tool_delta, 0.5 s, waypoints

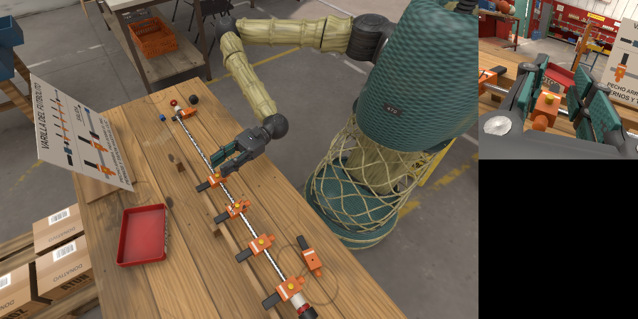R -81 598 442, -76 0 -65, -65 1 76, 36. Base. Camera 734, -4 79 61, 100 4 0

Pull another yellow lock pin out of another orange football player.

R483498510500500500493 B500500500
